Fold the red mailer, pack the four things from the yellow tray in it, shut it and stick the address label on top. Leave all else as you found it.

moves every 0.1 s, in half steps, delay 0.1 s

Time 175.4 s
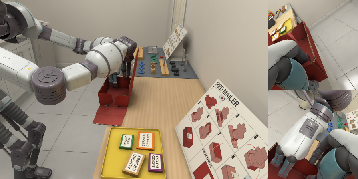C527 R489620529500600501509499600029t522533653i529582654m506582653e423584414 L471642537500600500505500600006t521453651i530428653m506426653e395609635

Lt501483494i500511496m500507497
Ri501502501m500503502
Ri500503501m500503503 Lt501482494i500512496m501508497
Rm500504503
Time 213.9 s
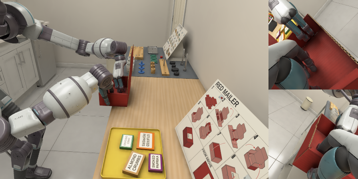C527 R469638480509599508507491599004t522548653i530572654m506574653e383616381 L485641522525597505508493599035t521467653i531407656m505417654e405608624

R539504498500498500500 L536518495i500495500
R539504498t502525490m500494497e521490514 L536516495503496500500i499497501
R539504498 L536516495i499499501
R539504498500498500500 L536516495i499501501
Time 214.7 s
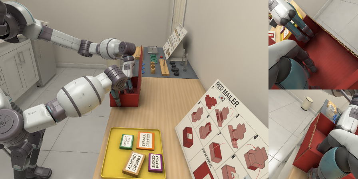C527 R484638478509599508505491599004t521550653i530573654m506575653e392613388 L499641519524597505507493600033t521467653i530410656m505417654e411607616

R522504496t502523491m500492497 L524514502i500504500
R509504498 Li500504499
Li499504499
L502514503i500504499
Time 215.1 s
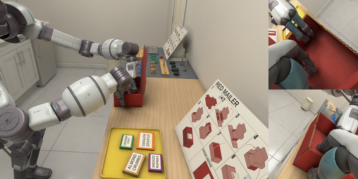C527 R489638478509599509504491600004t521550653i530573654m506575653e395612390 L503641519525597506505493600032t521467653i530413655m505417654e413606613

Rt501517494i499490497m500493498 Li500504500
Rt500506498i500497499m500498499 L502514503i500504500
Rt500499500i500501500m500501500 L504516505i500504500
L504520505
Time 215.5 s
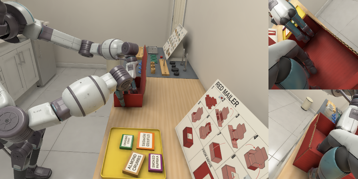C527 R489638478509599509504491600005t521549653i530574654m505576654e395612390 L503641519525597506505493600031t521467653i529415655m505417654e413606613

R504498499t500499500 Li501504499
R517474502495498504500t500499500i500500499m500501500
R532444503492494509500t500497500i500502500m500502500
R542420506489492511500t500491500i500506500m500507500
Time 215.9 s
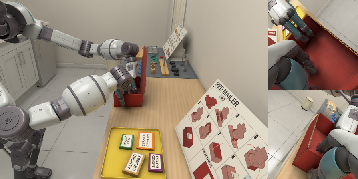C527 R490636477508599507503492600009t521548653i530576655m506578654e397611391 L503641518525597506505493600030t521467653i530417654m505417654e413606613

R542418506489490511500t500486500i500511500m500511500 Li500503500
R530438490492492509500m500509500
R515468471i500504500m500503500 Li500504500
R506502475t501497500i500498500m500499500 L502520506
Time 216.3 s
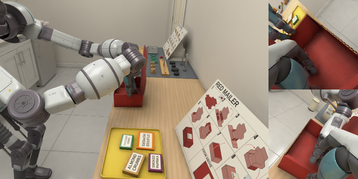C527 R497620477500600501497499600031t521536653i530586654m505588654e409599399 L504641518525597505505493600030t521467653i530416655m505417654e413606613

R504520489i500496500m500497500e496502491
R503532500m500497500e495506496 Le502496503
R504530502m500497500 Li501499501
R503534500 Li501498501
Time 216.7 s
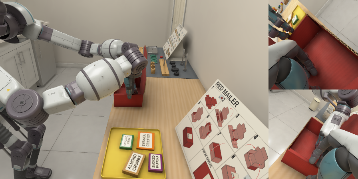C527 R497621474500600501497499600031t521533653i530583654m506586654e409598397 L504642518525597506505493600028t521467653i529420654m505417654e413606613

R503536498i499501501 L504520505504500502500
Ri499503502m500499501 Li501499500
L502520503i501499500
Ri499504502 Li501498500
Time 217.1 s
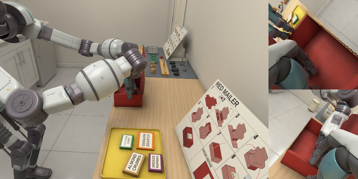C527 R497621474500600503497497600029t521533653i530581653m505584654e409599397 L503641519525597506504493600029t521467653i529419655m505417654e413605613

hold
Ri500505502m501500501 Li502498501
Ri500506502
L504514502i502498501
Ri500507502 L501494502
L498468501502500503500
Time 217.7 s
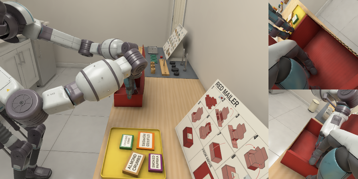C527 R497621474500600503497497600029t521533653i530581654m506584654e409599397 L504641519526596506504492600030t521467653i530418654m505417654e413605613

Ri499508502 L494434502497494510500i500499500
L486414505495490516500i499500500
Ri499509502 L483418513494490522500
R503536498 L483432528494490522500
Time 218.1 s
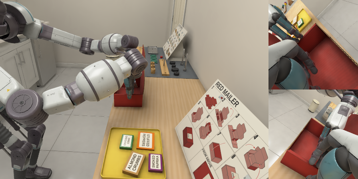C527 R497621474500600503496497600029t521533653i530581654m506584655e409599397 L501629520519598506501494600030t521467653i531416655m505417654e415601614

L489464554495494516500
Ri500509502 L493490576495498514500
Ri500510502m500498500 L495504585495500514500e475492547
L496506581497500512500e476490544
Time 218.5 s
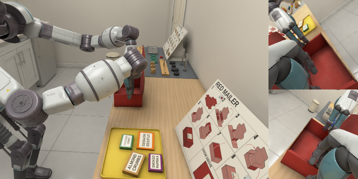C527 R497621474500600503496497600029t521533653i530581654m506584655e408599397 L496618530507600502497498600030t521467653i530416655m505417654e413597621

L500516553497500510500
L503526523
Ri499511502 L505534506
L506532501
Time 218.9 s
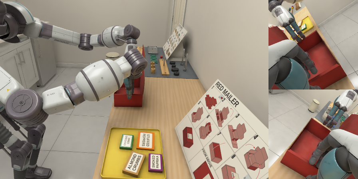C527 R497621474500600503496497600029t521533653i530581654m506584655e408599397 L494621542501600499497501600030t521467653i530416655m505417654e409597627

Ri499512502 L504534499501500502500
L506534501i500501499m500499501
Rm500497500 L506536501m501498502
Ri500512502 Lm501496503
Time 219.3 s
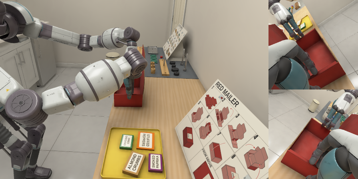C527 R497621474500600503496497600030t521533653i529583654m506584655e408599397 L494624542502600499497501600029t521467653i530418654m505419652e408599627

Ri501511503 Li499499501
Li499498501m500495504
Ri501512503 Lm500494505
Li500498501
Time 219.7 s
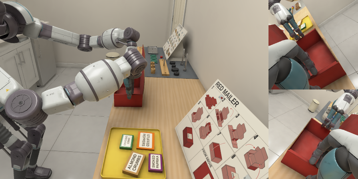C527 R497621474500600503497497600030t522533653i529583655m506582655e408599397 L494624542502600498497502600028t521467653i530418654m506420651e408599627

Rm500501500 Li500498501m500493506
Rm500502500 L505534504i500498501m500492506
Ri501510502 L506536505m500490507
L506538505
L506540505m500489507
Lm500488508
Lm499487508
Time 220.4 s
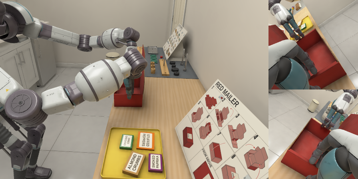C527 R497621473500600503497497600030t522533653i530584655m506583655e408599397 L495624542503600498497502600029t521467653i530416655m506420652e408599627

Li500501500m499486508
Ri501510501 Lm499485508
Lm499484508
Ri502509501 L505544504i500501499
L505546504m499483508
L505548504m499482508
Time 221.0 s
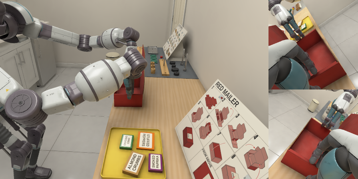C527 R497621474500600503497497600030t522533653i530584654m506583654e408599397 L494624542503600497497503600029t521467653i530416655m506420653e408600627

L505550504
Li501501500m499481508
Ri501508503
Lm499480508
Li500501500
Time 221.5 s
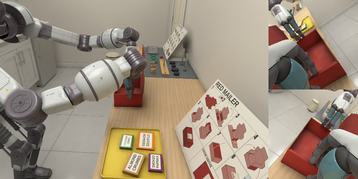C527 R497621474500600503497497600030t522533653i530584654m506583654e408599397 L494624542503600497497503600029t521467653i530417654m506419653e407600627

Lm499480508
L507550502m499480508
Lm499480508
Li499501500
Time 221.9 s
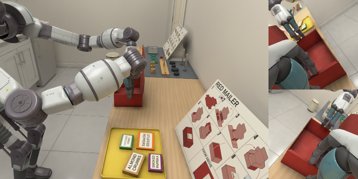C527 R497621474500600503497497600030t522533653i530583655m506583654e408599397 L494624542503600497497503600029t521467653i530417655m506419653e407600627

hold
Lm499479508
hold
R506534501i501508501 L507544502
R506530501 L506536501
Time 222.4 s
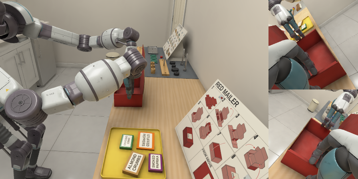C527 R497621474500600503497497600030t522533653i530583655m506583654e408599397 L494624542503600497497503600029t521467653i530417655m506418653e407600627

R506524501 L504528499
R506520501 L503522498i500499500
R506516501494500499500 L506520495506502505500m499480506
R506514501494504499500 L511518494505504504500
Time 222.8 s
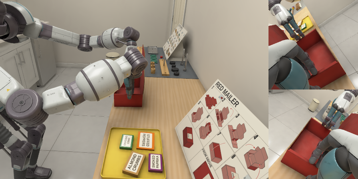C527 R497621474500600502497498600030t522533653i530584655m506583654e409599397 L494623543502600498496502600030t521467653i529417655m506416655e408599628

R506514501497506500500 L517518492502506503500
R506516501497506500500 L520512497502506503500m500505498
R506516501497506500500i499505501 L523508500503506500500m501515496
R504516499499508498500i499504501 L521506501503506500500m501516495
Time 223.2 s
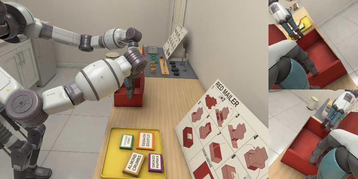C527 R498621473500600501500499600031t522533653i531586655m506583654e408598397 L497625542500600499500501600039t521467653i530416655m505399660e410599624

Ri499502501 L516506501501506502500m500510496
Ri499499500
R503512500497502500500i499497500 Li501502500m500502499
Ri499497500
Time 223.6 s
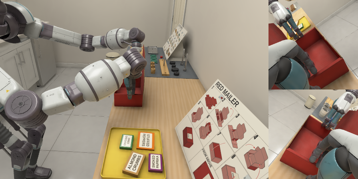C527 R498621473500600501503499600032t522533653i530588656m506583654e408599396 L500625542500600500504500600032t521467653i530416655m506416655e413597622

R502512499i499496499
Ri499496499 Lm500501500
R502506496t500497500i499498499m500503500 L503498500
R502480496t500494500i499501499m500507500 L503472500i499503499
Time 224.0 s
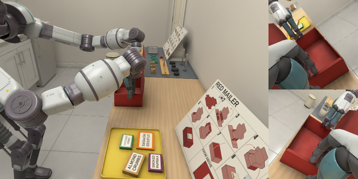C527 R498621474500600501504499600032t521533653i530587655m506583654e408599396 L500625542500600500504500600031t521467653i531416655m506416655e413597622

R498456491498504501500t500491500i500505499m500512500 L498448501500498500500
R484456469500518500500t500489500i500510500m500511500 L490440507499490498500i499500500e499474521
R471478442500532500500t500489500i501512500m500510500 L481446517499480498500
R461498419500544500500t500488500i501511500m500509500 L468460530497464500500
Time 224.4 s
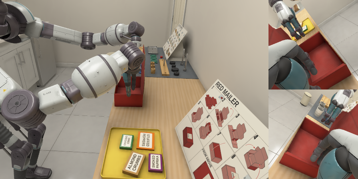C527 R497614469500600500513500599051t521523653i529593655m506595654e407596393 L499614543501600500499500600030t521467653i530418654m506417655e413593623

R466508410500552500500t500489500i500510500m500509500e419506411 L458472537496452498500
R485514415500556500500t500493500i500506500 L453478544493446498500
R510510424502554499500 L454476545493446498500
R530512431500554500500 L455478547494446499500
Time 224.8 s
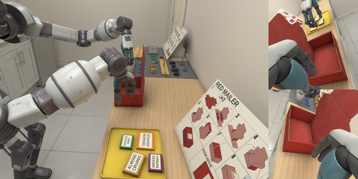C527 R492615450500600500550500586073t521511653i530604655m506605654e391598375 L490607551503600498463503593030t521467653i529417655m506417655e401593639

R546514435500554500500 L457480546494446499500
R551514435500554500500 L456480544493446498500
R550512437499554498500 L456478541493448498500
R550510437498556497500 L464482532496458498500e450476543
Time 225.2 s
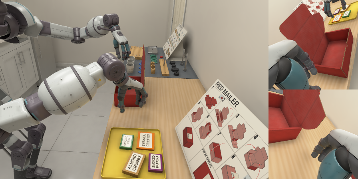C527 R502617436499600501581500559074t521511653i530605655m506605654e386598371 L481602561506600496429508570030t521467653i529417655m506417655e386591654

R550510437499556498500 L474488522497472500500
R551512438497554500500 L489496511498486501500
R553514437497554500500
R553514437496556498500
